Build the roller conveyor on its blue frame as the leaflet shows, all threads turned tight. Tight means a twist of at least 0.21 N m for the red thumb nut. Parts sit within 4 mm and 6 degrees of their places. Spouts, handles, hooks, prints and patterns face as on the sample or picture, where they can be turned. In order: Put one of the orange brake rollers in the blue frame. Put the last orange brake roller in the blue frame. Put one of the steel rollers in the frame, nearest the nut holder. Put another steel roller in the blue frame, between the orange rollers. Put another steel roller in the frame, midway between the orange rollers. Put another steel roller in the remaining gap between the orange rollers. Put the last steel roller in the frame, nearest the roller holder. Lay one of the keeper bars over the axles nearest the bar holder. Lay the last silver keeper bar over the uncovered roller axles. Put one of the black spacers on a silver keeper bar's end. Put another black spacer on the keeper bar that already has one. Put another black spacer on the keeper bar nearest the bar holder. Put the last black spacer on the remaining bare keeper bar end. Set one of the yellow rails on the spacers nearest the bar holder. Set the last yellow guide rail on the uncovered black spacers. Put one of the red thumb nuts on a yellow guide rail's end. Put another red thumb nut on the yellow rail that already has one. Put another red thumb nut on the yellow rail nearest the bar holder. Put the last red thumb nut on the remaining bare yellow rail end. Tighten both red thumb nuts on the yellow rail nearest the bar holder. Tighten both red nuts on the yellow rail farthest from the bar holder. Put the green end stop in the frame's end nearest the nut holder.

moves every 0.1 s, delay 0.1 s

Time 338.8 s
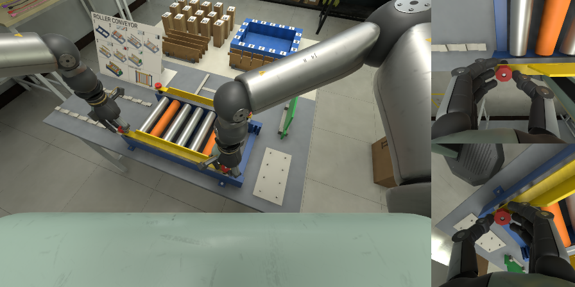C559 R512639312500600500440500580031t500475645i523517645m500524647r477519646e576540329 L409639354500600501589501455030t500525645i523482646m500477647r477482645e377533295 E500560

Rt500495500i500509501m500503500r500507501 Lm500496500r500492501
Li500494501
R502499499500499500500t500499499i500504500 L502498499500499500500t500501500
R502499498500483500500i500502500 L502498499500484500500r500498500
R501499498500463500500t500501500r500501500e497493499 L501499499501464500500t500499500
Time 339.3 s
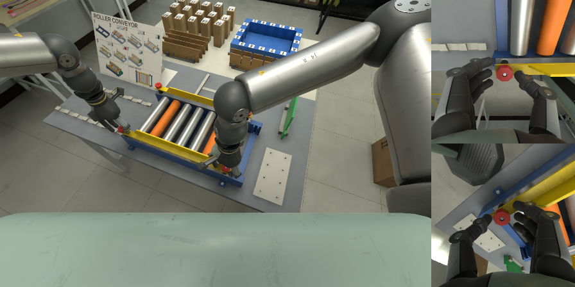C559 R512639312500600500439500579040t500470645i523526646m500527647r477526647e577540329 L409639353500600501590501456040t500530645i523474647m500472647r477474646e377533295 E500560

R501499498500450500500 L501500499501451500500
R501499498500446500500 L501499499500446500500e500506502
R502499499500443500500 L501499499500444500500
R502500499500442500500e498492499 L501499499501443500500
R502500499500443500500 L501499498500443500500
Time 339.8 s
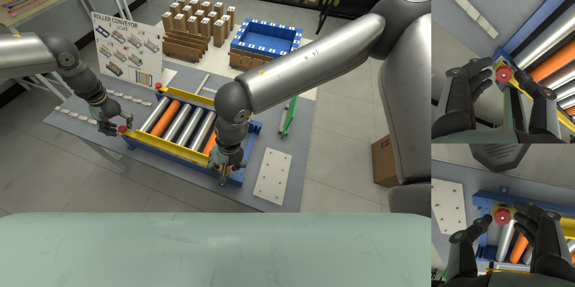C559 R513639311500600500400500502039t500471645i523527646m500527647r477527647e576536328 L409639354500600501591500541039t500529645i523473647m500472647r477473646e376537294 E500560

R501499499500442500500e496490498 L501498499500443500500e501504502
R501499499500442500500 L501499499500443501500
R501499500500443500500 L501499499501444501500
R501500500500442500500e495490498 L501499498501443500500
R501500500500443500500 L502499498500444500500
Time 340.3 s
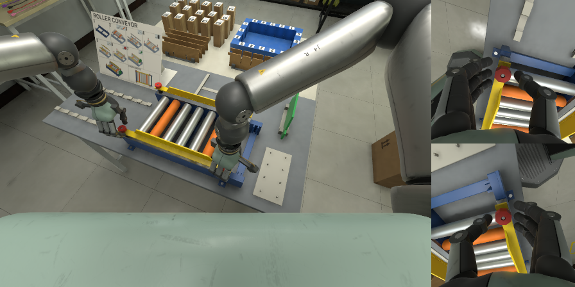C559 R513639312500600500453500412039t500471645i523527646m500527647r477527647e574531328 L409639353500600501506499600039t500529645i523473647m500472647r477473646e375540294 E500560

R501499499500443500500 L501499499500444500500e501503502
R501499499500442500500 L501499499500443500500
R501499500500442500500 L502498499500443500500
R500499499500443500500e494490498 L502499498500444500500e502498502
R500500499500443500500 L501499498500444500500
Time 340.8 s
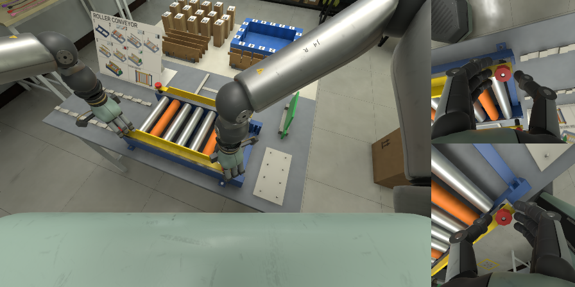C559 R513639312500600500557500418039t500471645i523527646m500527647r477527647e572525326 L409638353500600501415499552039t500529645i523473647m500472647r477473646e374543293 E500560

R500500499500443500500 L501498499501444501500
R501499499500442500500e494490497 L501499499500443501500e502502502
R501499499500442500500 L502499499500443500500e504494504
R501499499500442500500 L502498500501443500500
R501499499500442500500e493491497 L501499499501443500500
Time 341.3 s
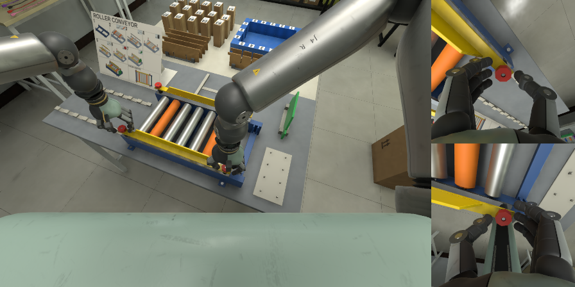C559 R513639312500600500599500512039t500471645i523527646m500527647r477527647e568520325 L410638353500600501413500451039t500529645i523473647m500472647r477473646e375541294 E500560

R500499498500443500500 L501500499500443500500e501501502
R500500498500442500500 L501499500500442500500e503497504
R501500499499442500500 L501499500500443500500
R501499499499443500500t500501500m500498499r500499500 L501498500501445500500t500498500i500501500m500501500e501501501
R501500498500457500500t500505500i500496500m500494499r500496500 L500499498500458500500t500495500i500505500m500505500r500504501
